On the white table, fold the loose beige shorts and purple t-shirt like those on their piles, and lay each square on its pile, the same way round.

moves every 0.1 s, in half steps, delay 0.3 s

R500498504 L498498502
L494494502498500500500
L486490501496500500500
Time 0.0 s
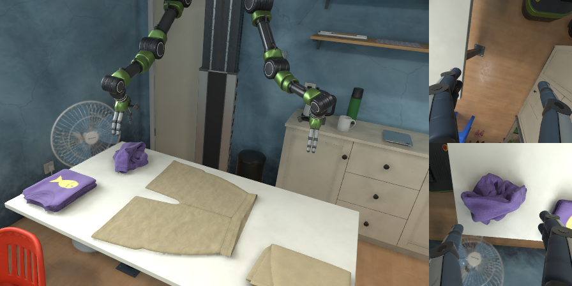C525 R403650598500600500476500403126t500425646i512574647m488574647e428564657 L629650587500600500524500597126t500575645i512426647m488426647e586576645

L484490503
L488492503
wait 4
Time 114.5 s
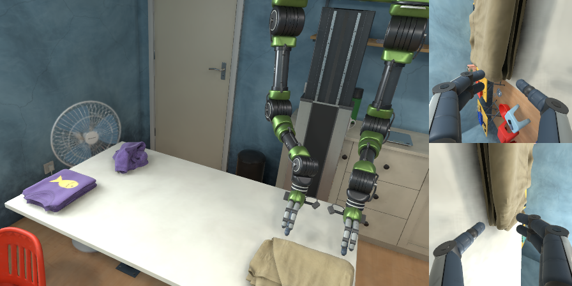C525 R582681469466558426476418448054t500464646i512535646m488535647e582610584 L626681448466558426524582552054t500536645i512465646m488465646e680612555

hold
hold
hold
hold
L502498502
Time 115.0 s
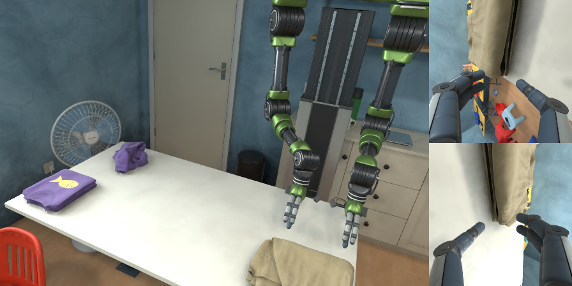C525 R583678472467562428474421444054t500464646i512535646m488535647e582611585 L628678452467561428526579556054t500536645i512465646m488465646e681612556

R500496502
hold
hold
R500498500
hold
hold
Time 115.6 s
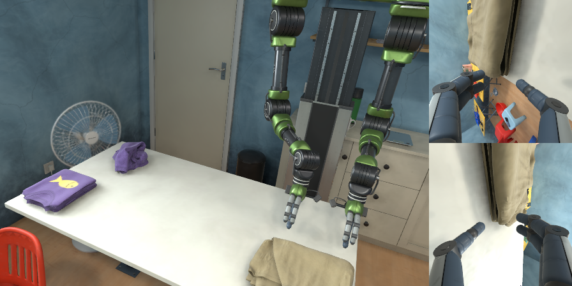C525 R583678472467562428474421444054t500464646i512535646m488535647e582611585 L628678451467561428526579556054t500536645i512465646m488465646e681612556

R498496498500496502500 L498496498500504498500
R498492494500492504500 L496492496498508496500
R495488488503488508500 L489488491497512492500
R493484484503484510500 L485484489495516490500
R488478479505478514500 L481478485495522486500
R486474477507474518500 L479474483495528484500
R484468471509468519500 L474468480493532480500
R482464469510464523500 L472464476492536478500
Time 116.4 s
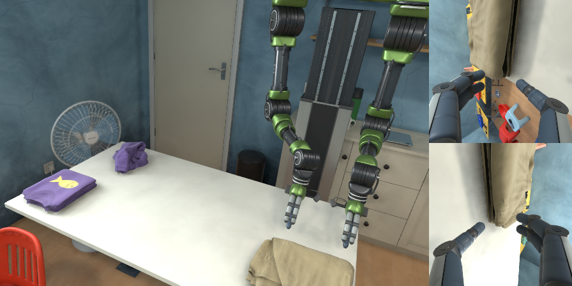C525 R582676470470561427481421442054t500464646i512535646m488535647e582610584 L626676450465562430533579553054t500536645i512465646m488465646e680612554

R478460470512460523500 L470460474492538474500
R476460474512460525500 L470458476494540474500
R474458476514460525500 L470456478494540472500
R474458478516462525500 L472456480494540472500
R471458482518462525500 L474456480494540472500
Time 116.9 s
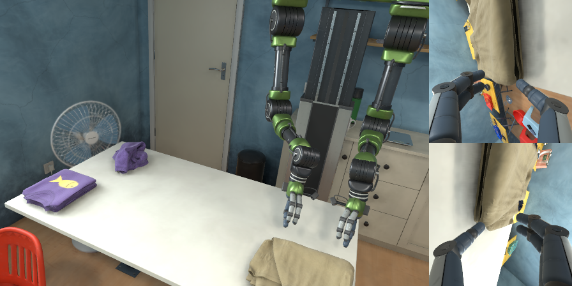C525 R579670464477562425504424436054t500464646i512535646m488535647e582610580 L621671446458564435552575540054t500536645i512465646m488465646e678612550

R469456484518462525500 L478456479496538472500
R467456490520462525500 L480456479496538470500
R463454493522464525500 L481454481498538470500
R462452497524464522500 L483454483500538468500
R460452501526466522500 L485452485500536468500
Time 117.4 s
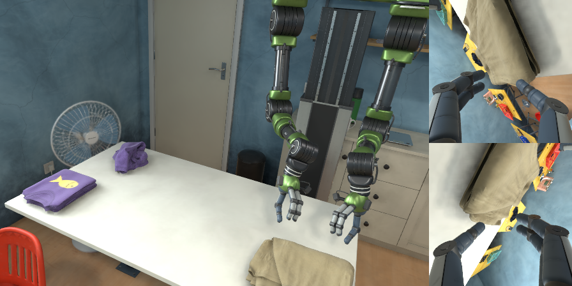C525 R573661459488568428538436433054t500464646i512535646m488535647e581608574 L615661441454571446576563517054t500536645i512465646m488465646e672611541

R458454507528466522500 L487452485502534468500
R457452511528466522500 L489452487502534468500
R453452517529468520500 L491450487504534466500
R451450522531468520500 L493450488506534466500
R450448524533470518500 L493450490508532465500
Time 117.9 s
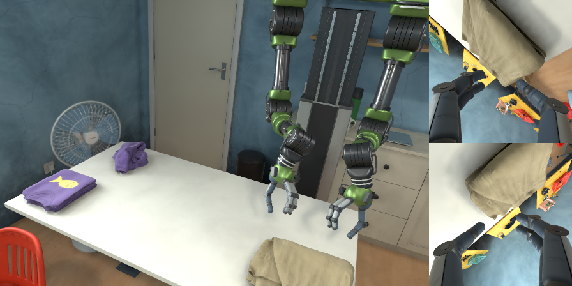C525 R565652459493578438563455437054t500464646i512535646m488535647e579607568 L612653437458580457590544496054t500536645i512465646m488465646e666609533

R450450530535470516500 L495448492510530465500
R450450534537472513500 L498448494511530463500
R451450538539474513500 L500448496513528463500
R455454539539478511500 L500454498516524465500
R459458537537480507500 L502458500516520469500
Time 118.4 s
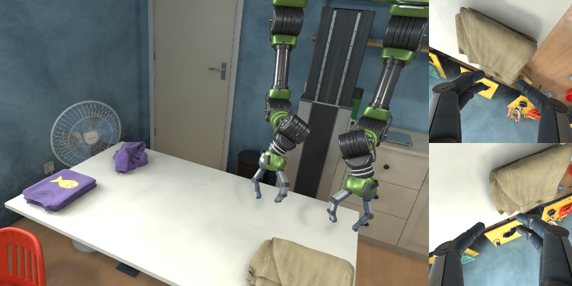C525 R556643464495590456581478445054t500464646i512535646m488535647e577605563 L611643435471591470594523476054t500536645i512466646m488465646e659605525

R466464534532484504500 L502464502514518475500
R472470530526488502500 L502468504513514479500
R480476526520490503500 L500476504509512483500
R485482519514494503500 L500482504507508487500
R493488513508496501500
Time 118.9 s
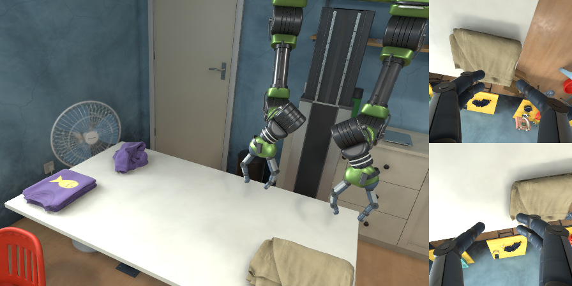C525 R547635471495598479589495455054t500464646i512535646m488535647e575602558 L611635435488598483592505462054t500536645i512466646m488465646e652601518

R496494506
L502498502
hold
hold
hold
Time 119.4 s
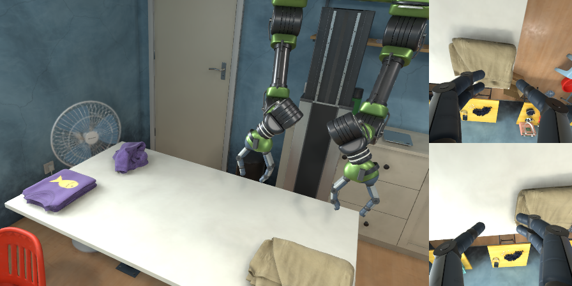C525 R544632474494599487591500458054t500464646i512535646m488535647e574601557 L611632435494599487591500458054t500536645i512466646m488465646e650599516

hold
B500496500
B500489500
B500481500
B499473500
L492496507500500498500 B499465500
B499457500
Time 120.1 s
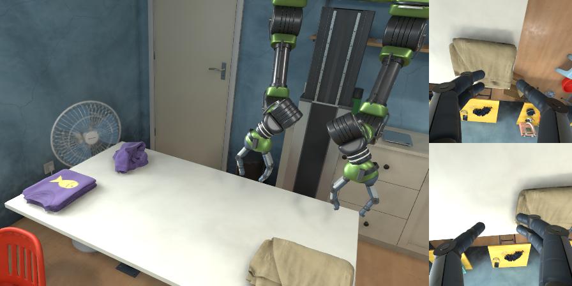C525 R543632475494599487591500458054t500464646i512535646m488535647e570601558 L610632436493599487591500458054t500536645i512466646m488465646e647599517

B499451500
B499446500
B499441500
B499436500
B498433500
